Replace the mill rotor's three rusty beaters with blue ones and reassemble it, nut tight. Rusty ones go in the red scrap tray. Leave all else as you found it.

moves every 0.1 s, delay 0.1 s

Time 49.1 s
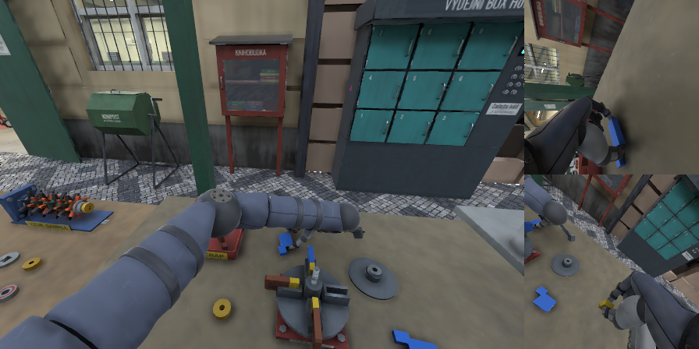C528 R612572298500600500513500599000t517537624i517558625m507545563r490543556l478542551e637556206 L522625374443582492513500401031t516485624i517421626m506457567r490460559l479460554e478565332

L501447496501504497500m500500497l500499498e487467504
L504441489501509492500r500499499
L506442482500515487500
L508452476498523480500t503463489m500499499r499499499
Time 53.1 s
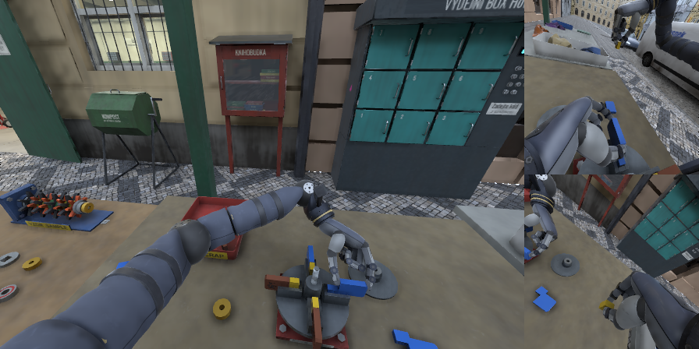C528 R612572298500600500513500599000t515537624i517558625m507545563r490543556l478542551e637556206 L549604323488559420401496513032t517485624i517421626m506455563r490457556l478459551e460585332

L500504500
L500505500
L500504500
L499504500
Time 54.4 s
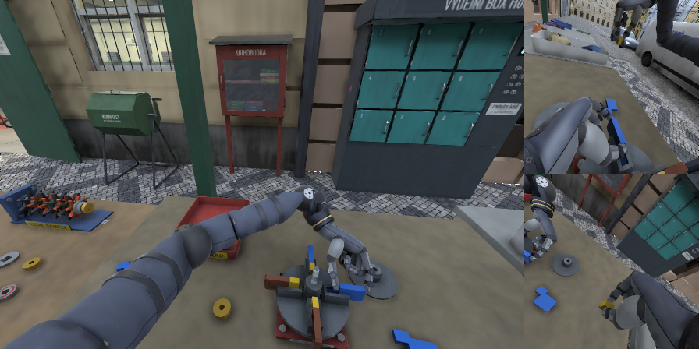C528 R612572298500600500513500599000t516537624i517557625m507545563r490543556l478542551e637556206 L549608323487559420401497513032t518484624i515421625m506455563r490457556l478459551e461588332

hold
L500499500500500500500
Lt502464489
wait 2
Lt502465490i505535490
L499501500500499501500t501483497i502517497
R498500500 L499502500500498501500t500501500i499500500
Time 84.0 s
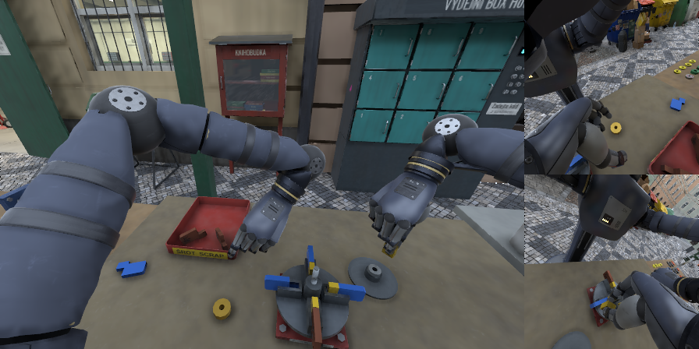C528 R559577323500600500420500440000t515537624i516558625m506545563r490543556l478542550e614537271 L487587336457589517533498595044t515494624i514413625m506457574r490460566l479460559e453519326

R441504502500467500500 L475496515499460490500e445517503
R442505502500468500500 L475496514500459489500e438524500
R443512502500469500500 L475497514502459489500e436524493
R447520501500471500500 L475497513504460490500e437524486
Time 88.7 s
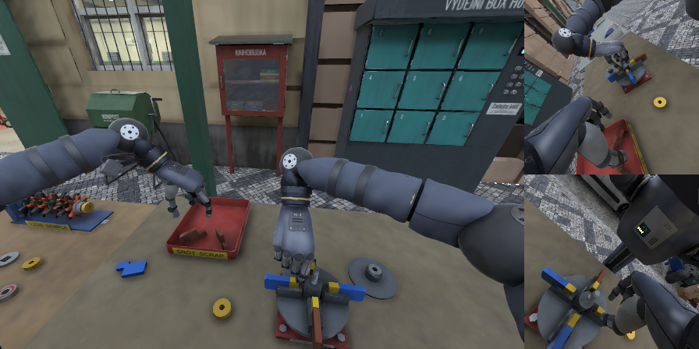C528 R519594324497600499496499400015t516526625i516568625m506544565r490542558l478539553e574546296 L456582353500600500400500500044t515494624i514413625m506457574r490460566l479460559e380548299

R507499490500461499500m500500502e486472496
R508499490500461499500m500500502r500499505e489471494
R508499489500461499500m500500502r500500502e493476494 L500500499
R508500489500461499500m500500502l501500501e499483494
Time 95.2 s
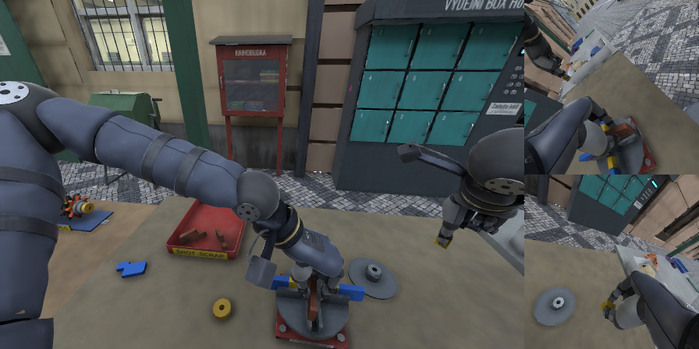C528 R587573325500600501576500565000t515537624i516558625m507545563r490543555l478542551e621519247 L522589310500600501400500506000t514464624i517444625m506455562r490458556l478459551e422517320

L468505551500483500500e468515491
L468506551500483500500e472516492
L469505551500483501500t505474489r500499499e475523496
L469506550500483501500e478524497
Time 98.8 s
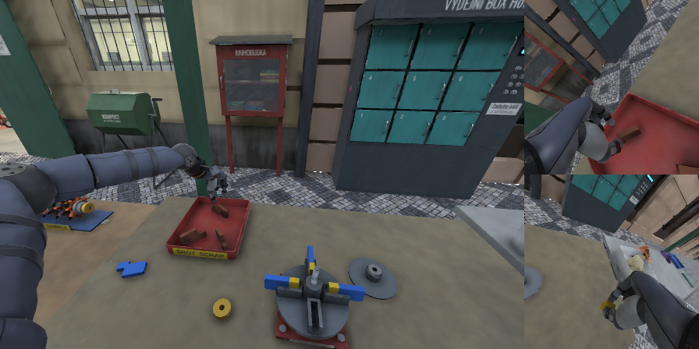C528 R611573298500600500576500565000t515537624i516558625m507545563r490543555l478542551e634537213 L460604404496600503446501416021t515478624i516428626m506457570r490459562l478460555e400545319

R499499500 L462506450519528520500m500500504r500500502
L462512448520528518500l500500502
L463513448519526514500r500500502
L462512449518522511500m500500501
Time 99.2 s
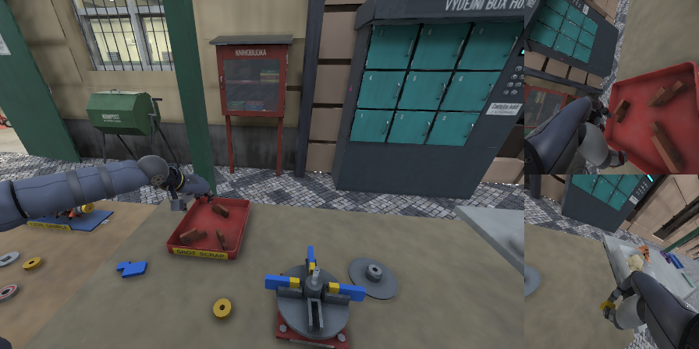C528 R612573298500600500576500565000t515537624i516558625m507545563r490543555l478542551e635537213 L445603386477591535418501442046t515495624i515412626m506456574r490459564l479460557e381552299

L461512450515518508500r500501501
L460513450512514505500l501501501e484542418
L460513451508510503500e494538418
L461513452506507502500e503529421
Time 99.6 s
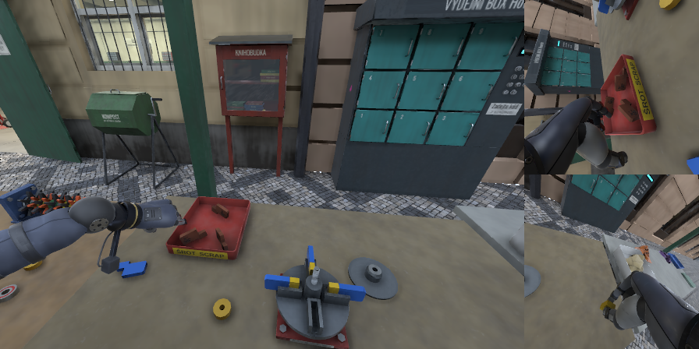C528 R612573298500600500576500565000t515537624i516558625m507545563r490543555l478542551e635537213 L428608365479577561406500467046t515495624i515412626m506456574r490460566l478460559e368571266

L464517456504505502500e509520430
L469520463503504501500e513515442
L480522476502503501500e511510463
R500500500 L490522489e506505483
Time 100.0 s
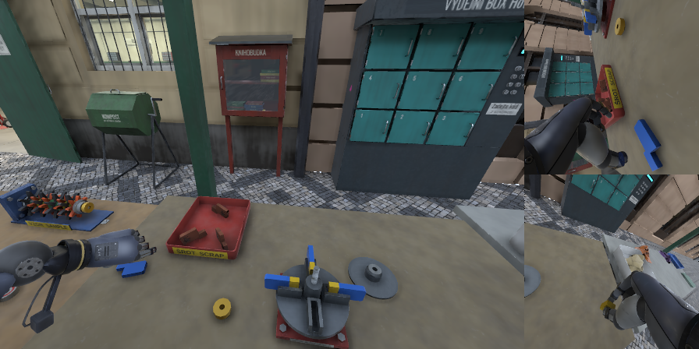C528 R612572298500600500576500565000t515537624i516558625m507545563r490543555l478542551e635537213 L414614347483571568403500476046t515495624i515412626m506456574r490460566l479461559e372581236

L497515497
hold
hold
hold
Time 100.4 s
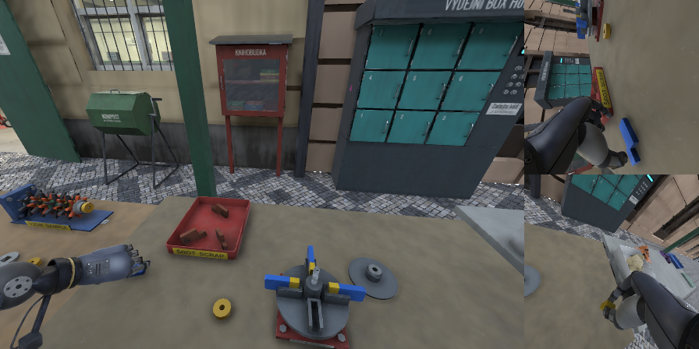C528 R612573298500600500576500565000t515537624i516558625m507545563r490543555l478542551e635537213 L411620343483570569403500477046t515495624i515412626m506456574r490460566l479461559e373583231

L499505501
L499511501
L500513501
L500512500t500496500i500503500
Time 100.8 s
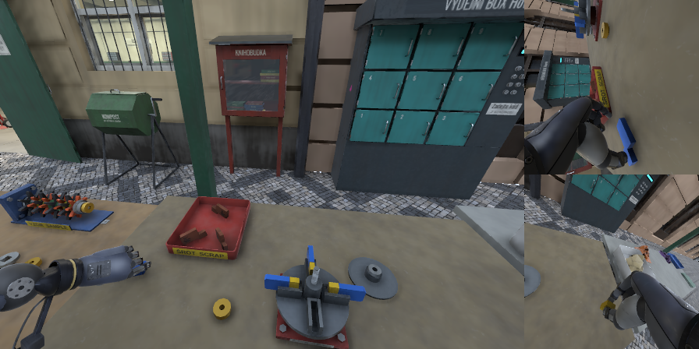C528 R612573298500600500576500565000t515537624i516558625m507545563r490543555l478542551e635537213 L411622344483570569403499477046t515495624i515412626m506456574r490460566l479461559e373583232

L500512500t500488500i500511500
L500511500t500488500
L499506500t500489500i500511500
Lt501496500i501504500
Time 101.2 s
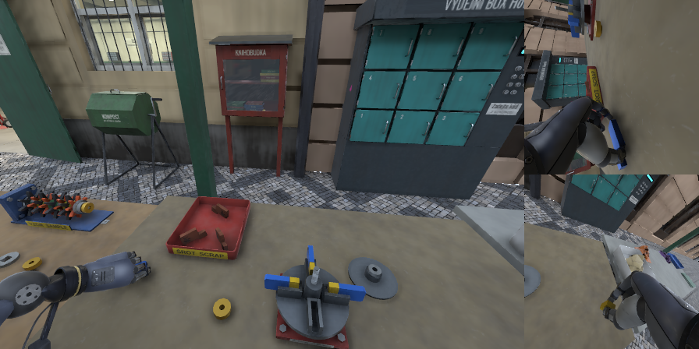C528 R612573298500600500576500565000t515537624i516558625m507545563r490543555l478542551e635537213 L411627344483570569403499476035t515488624i515420626m506456574r490460566l479461559e373583232

L500502500t502483498i502518497m500500497r500500498l500499498
Lt503470493i504531492r500500497l501500497
Lt504466491i505534490m500500497
Lt504463490i505537489m500500497r500500497l501500497
Lm500500497r500500497
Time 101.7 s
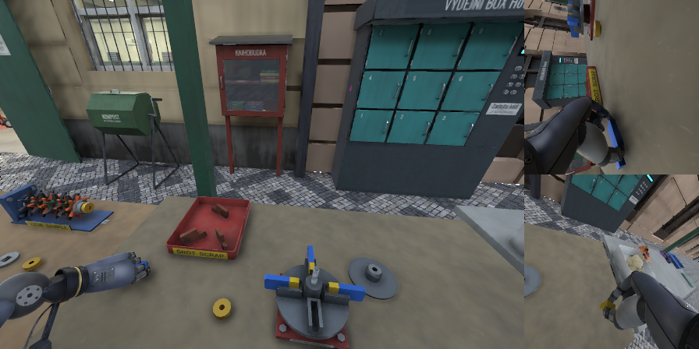C528 R612573298500600500576500565000t515537624i516558625m507545563r490543555l478542551e635537213 L411628344483570569403500476031t514485624i514421625m506456572r490460563l479461557e373583232

Lm500500497l500500498
L499499500t505463489m500500497r500500497l500500498e501503499
L499489500e501502499
L501476499499501499500m500500497r500499497l500499498
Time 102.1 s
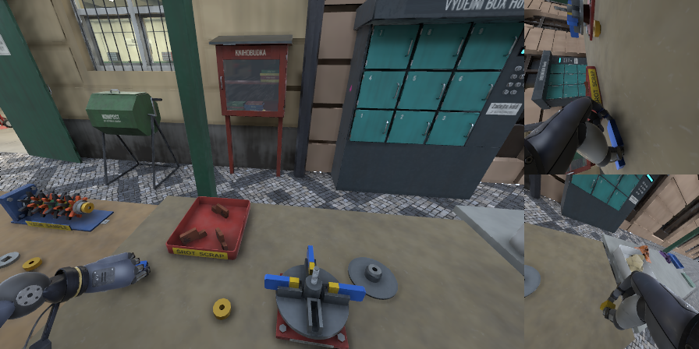C528 R612573298500600500576500565000t515537624i516558625m507545563r490543555l478542551e635537213 L411628344483570569403499477031t513485624i513421625m506456568r490460560l479461554e373584232

L510462496497504499500
L520454493493510499500t501464489m500500497r500499498l500499498e493488516
L535459489486517499500e489485532
L547469486481523499500e487480548
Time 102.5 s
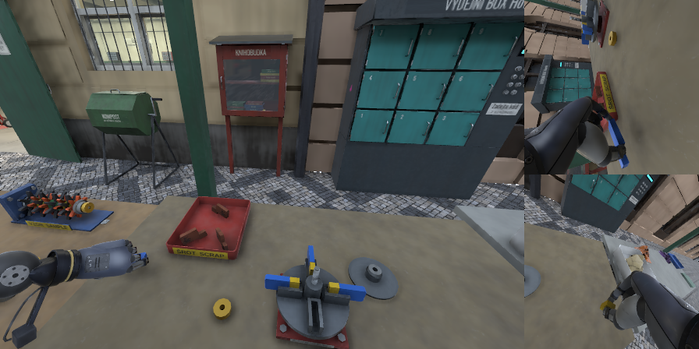C528 R612573298500600500576500565000t515537624i516558625m507545563r490543555l478542551e635537213 L415614342489574566401500484031t517485624i513421625m506456565r490459558l479460552e372580235

L553475484479526501500t500464490m500499499r499499499l500499499e489476560
L555477484478527502500e494474569
L556478483478527505500
L557479483479527507500t499463490r500498499
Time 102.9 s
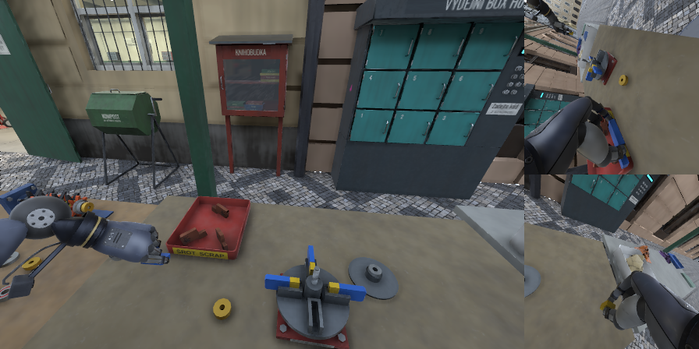C528 R612572298500600500576500565000t515537624i516558625m507545563r490543555l478542551e635537213 L437603335508591541402499520032t516485624i513422625m506456563r490458556l478459551e368571259

L558481483480527509500
L559483483481527511500
L560486482482528513500e554461584
L561488482483528515500e570461579
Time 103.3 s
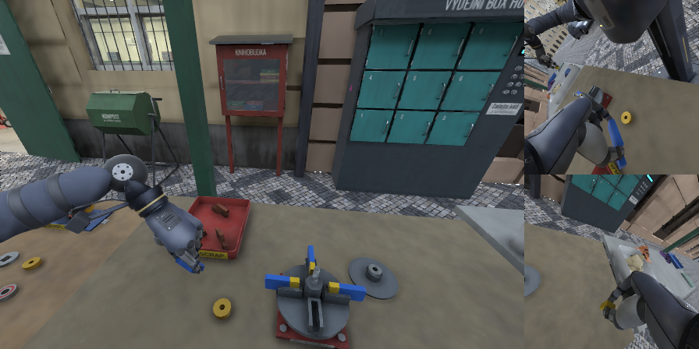C528 R612572298500600500576500565000t515537624i516558625m507545563r490543555l478542551e635537213 L462595326505600509418499558032t513485624i513422625m506455563r490457556l478459551e378556295

R501500499500500501500 L562490481485527517500e585467571
L563493480487527518500
L562495479490528519500e604495548
L561498478492527520500e609504533
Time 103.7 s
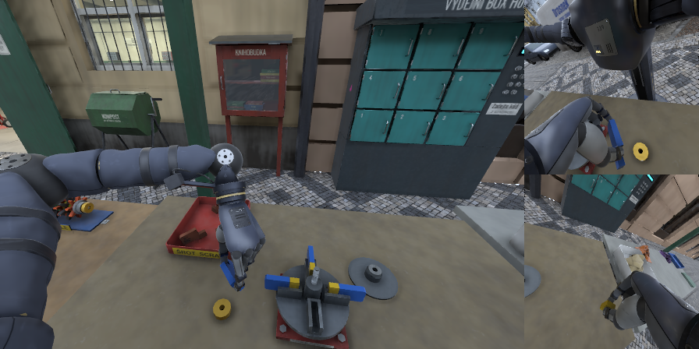C528 R612573298500600500576500565000t515537624i516558625m507545563r490543555l478542551e635537213 L487591318479597488449500586032t512485624i513422625m506455563r490457556l478459551e413542326

L561499478494527520500t505463490e613505516
L560500477496527521500e613502498
L553503478498524519500e601504485
L545506481500520516500e585505476
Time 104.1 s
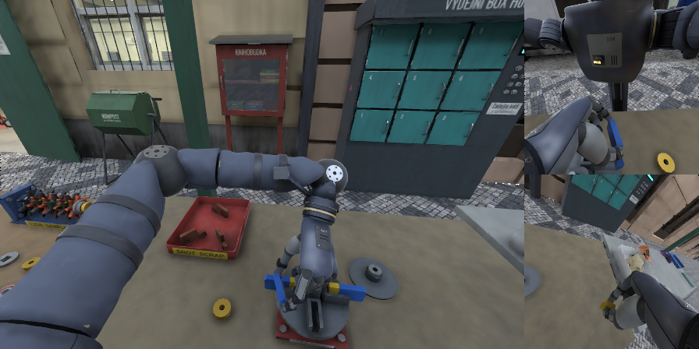C528 R612573298500600500576500565000t515537624i516558625m507545563r490543555l478542551e635537212 L512590309446584493487500599032t512485624i513422625m506455563r490457556l478459551e461544334

L535509485501516513500e571493469
L521515490501511508500e546493475
L510516495501505503500e522503488
L503511499e507506497
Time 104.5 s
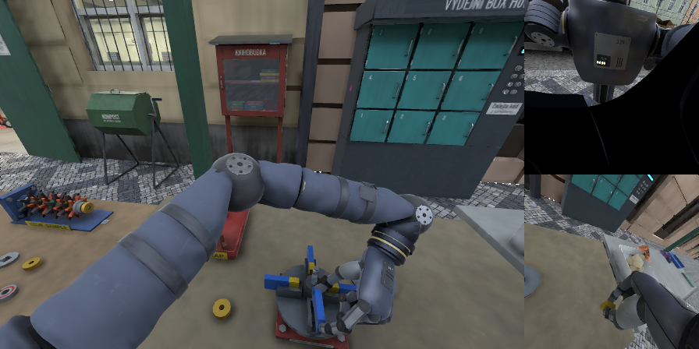C528 R612573298500600500576500565000t515537624i516558625m507545563r490543555l478542551e634537213 L527594303431571508512500599032t512485624i513422625m506455563r490457556l478459551e491543324

Le502500499
hold
hold
hold
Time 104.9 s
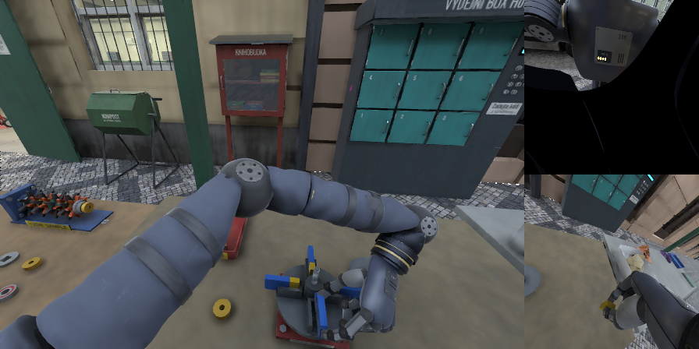C528 R612573298499600500576500565000t515537624i516558625m507545563r490543555l478542551e635537213 L528597303430571509513500599032t512485624i513422625m506455563r490457556l478459551e493544323

hold
L498501500501500501500
L498503499502500502500
L498504498503500502500t506463489
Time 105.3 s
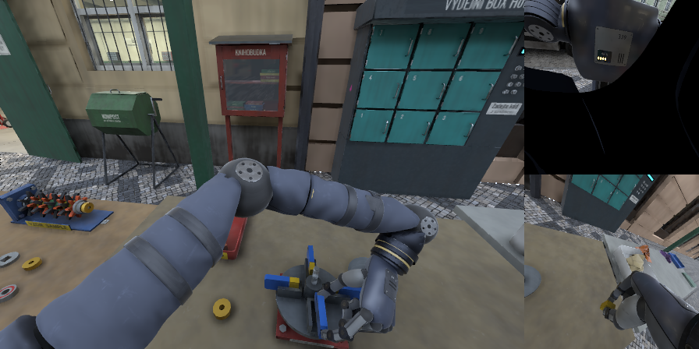C528 R612573298499600500576500565000t515537624i516558625m507545563r490543555l478542551e635537213 L528597303430571510513499599032t512485624i513422625m506455563r490457556l478459551e493544323

L499505498502500502500
L499505500e501507501
L499505500e500508502
L499505500e500507502
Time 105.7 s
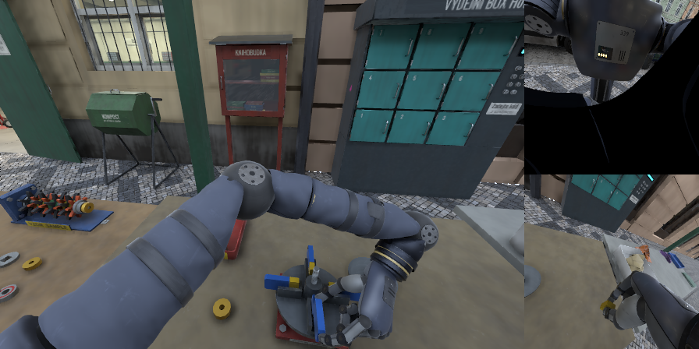C528 R612573298499600500576500565000t515537624i516558625m507545563r490543555l478542551e635537213 L527599303428568511513497599032t513485624i513421625m506455563r490457556l478459551e493546323

L500504500e500505501
R499500500 L500504500e501506501
L500505499e500506501
L500505500e500506501
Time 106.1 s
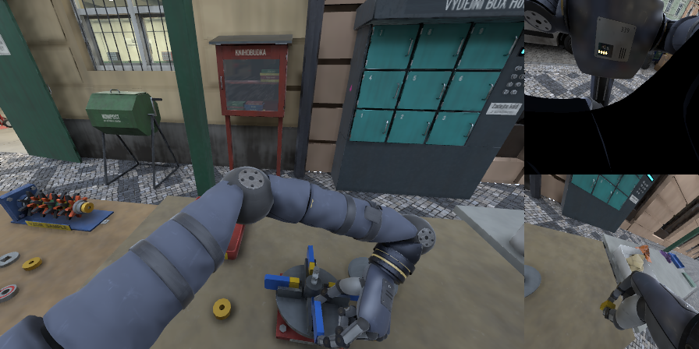C528 R612573298499600500576500565000t515537624i516558625m507545563r490543555l478542551e635537213 L527601303428568511513497599032t513485624i513421625m506455563r490457556l478459551e493549324

L500505500e499506501
L500505500
L500505499
L500505499
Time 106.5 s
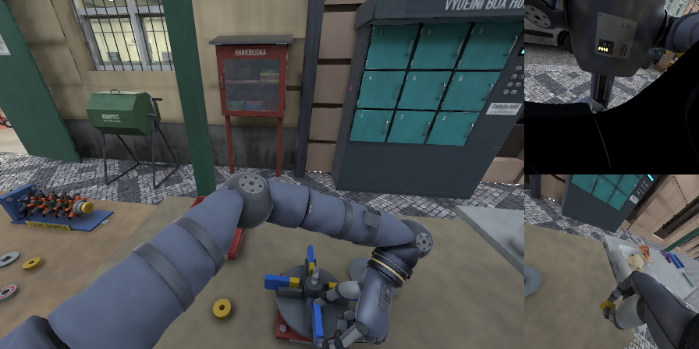C528 R612573298499600500576500565000t515537624i516558625m507545563r490543555l478542551e635537213 L527604303428569511513497599032t513485624i513421625m506455563r490457556l478459551e493552324

L499505500
L499504500e500506501
L500504500e500508501
L500503500
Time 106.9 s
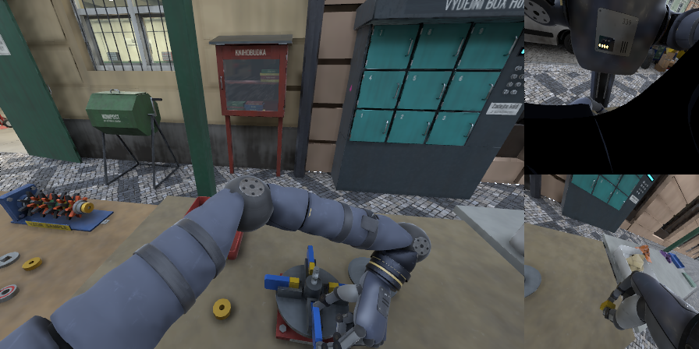C528 R612573298499600500576500565000t515537624i516558625m507545563r490543555l478542551e635537213 L527606303428569511513497599032t513485624i513421625m506455563r490457556l478459551e493554324

hold
hold
Lt504467491i506533491
L499501500t502485498i503515498
Lt500501500i500499500
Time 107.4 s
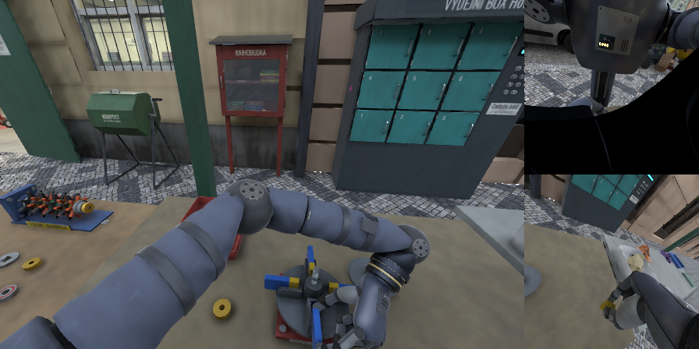C528 R612573298499600500576500565000t515537624i516558625m507545563r490543555l478542551e635537213 L527607303428569511513497599032t513485624i513421625m506455563r490457556l478459551e493555324

Lt500502500i498498500
Lt500502500i499497500
R498500500 L500498500t500503500i499497500
R490502502500503500500 L500488500t500509500i500492500m500501504r500501502l500501501e502487498
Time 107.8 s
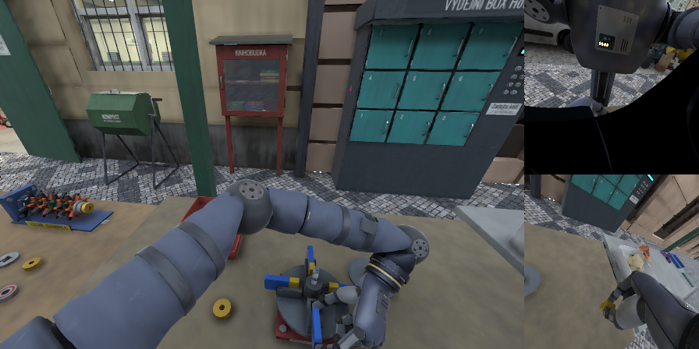C528 R612573298499600500576500565000t515537624i516558625m507545563r490543555l478542551e635537213 L527607303428569511513497599036t513488624i513419625m506455563r490457556l478459551e493555325

R479504504500506499500 L499476500t501507500i501494500m500500506r500502506l501502505e498476498
R466506506500509499500 L494462504500497498500t502504500i502497500m500500506r500502504l500501504e489468502
R456509508500512500500 L486456510500491496500t501499500m500500506r500503504l501501506e473466509
R450511510500514500500 L471466522500481491500m500501505r500502504e443482524
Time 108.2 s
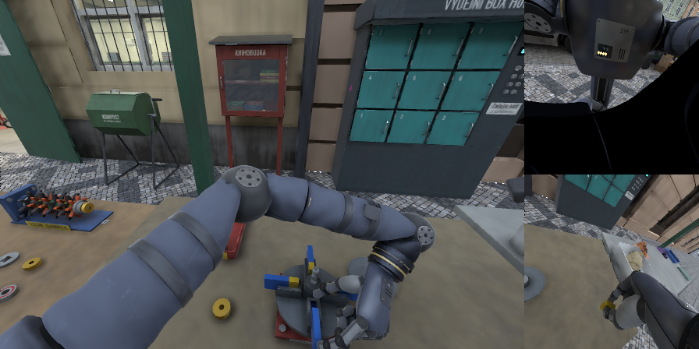C528 R603575299500600500581500559000t515537624i516558625m507545563r490543555l478542551e632531221 L526597303429569510511497599046t514495624i514412625m506456568r490459560l478460554e491546325

R447511510500515500500 L457480533500473487500t500499500m500501504l501501504e416493530
R445511511500515500500 L448490539501468484500l500500502e401495523
R445511511500516500500 L446493539503466483500m500500501r500500502e397496510
R445511510501516501500e450475555 L447494537506465484500l500500501e398498496
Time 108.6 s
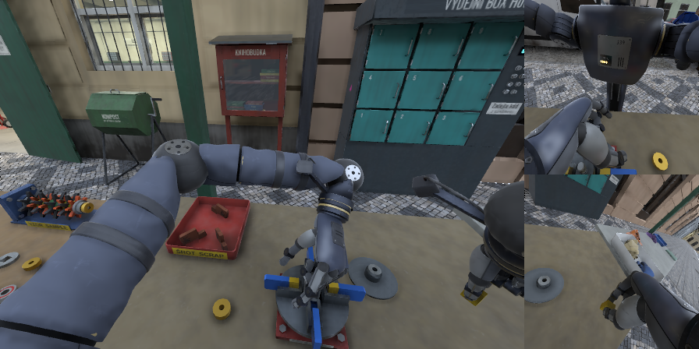C528 R581580303500600500592500540000t515537624i516558625m507545563r490543555l478542551e621517244 L511587314443581488475497597044t515494624i515413625m506457573r490461564l479461559e459540334

R446512509501516501500e442475548 L447494537508465485500r500499501e402500483
R446512509500515500500e442484544 L446494536510465487500r500499501e409504473
R445512510500515500500e444496542 L446495536511465488500e417508464
R445512510500516500500e446504538 L447495535513465490500e425511459
